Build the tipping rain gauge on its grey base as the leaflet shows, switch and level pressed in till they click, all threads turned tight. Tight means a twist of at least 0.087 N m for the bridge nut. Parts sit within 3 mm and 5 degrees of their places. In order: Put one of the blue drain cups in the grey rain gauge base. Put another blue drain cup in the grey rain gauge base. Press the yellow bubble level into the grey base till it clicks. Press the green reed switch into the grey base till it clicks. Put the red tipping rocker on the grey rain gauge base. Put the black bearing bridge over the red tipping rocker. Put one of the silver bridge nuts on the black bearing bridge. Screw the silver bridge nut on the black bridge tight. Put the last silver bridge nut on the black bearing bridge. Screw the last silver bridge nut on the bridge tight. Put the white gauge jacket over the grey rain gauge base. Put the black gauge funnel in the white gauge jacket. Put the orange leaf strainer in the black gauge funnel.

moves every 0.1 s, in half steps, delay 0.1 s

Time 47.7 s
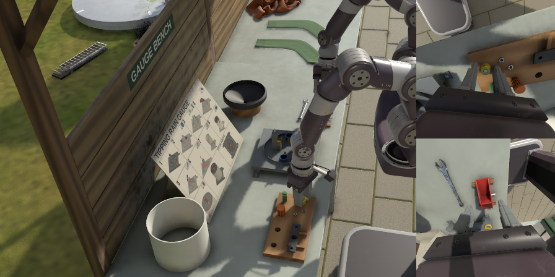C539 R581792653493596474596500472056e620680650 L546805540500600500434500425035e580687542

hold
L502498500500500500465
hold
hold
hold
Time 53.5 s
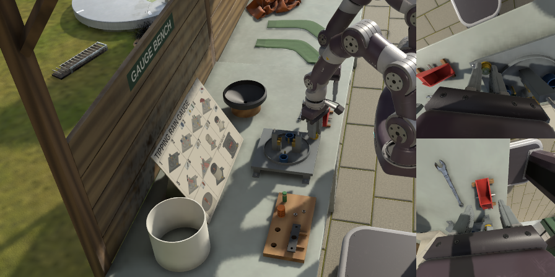C539 R581792653492596474596500472056e620680650 L566802615500600500428500431020e592689582

L501496498
hold
hold
L501496498500500500510
hold
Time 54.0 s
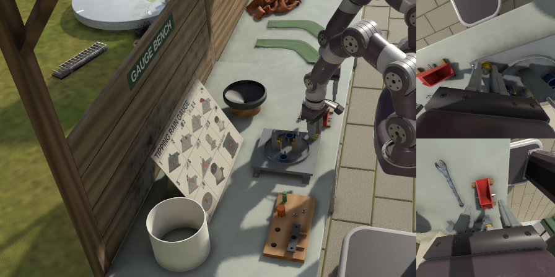C539 R581792654493596474596500472056e620680650 L566802615500600500428500431021e593689582

hold
hold
L501492498
L501480498
L508468490
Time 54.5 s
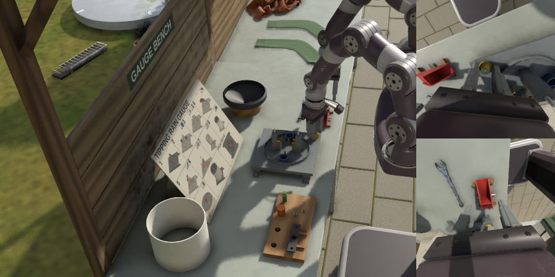C539 R581792654493596474596500472056e620680650 L566801615500600500428500431030e593688582

L517462478502502501500
L514458454505502505500
L499454424511502512500
L478458405515502519500
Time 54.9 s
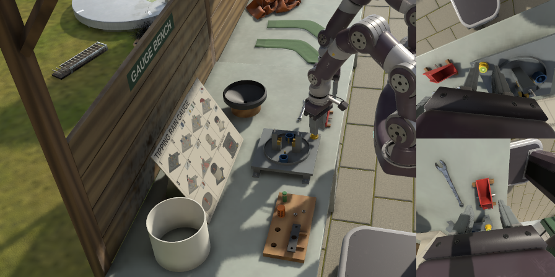C539 R581792654493596474596500472056e620680650 L568793610498600502427500431030e597682575

L462464396516504525500
L450472392510504524500
L446478391501502522500
L444484392493502514500
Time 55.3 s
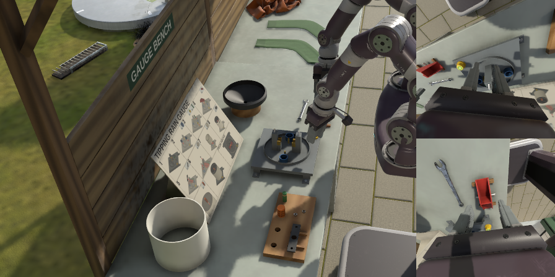C539 R581792653492596474596500472056e620680650 L560785589482597514426496433030e605674557

L442488390484502504500
L439494389481502490500
L439498389483502479500
L441504395486500475500
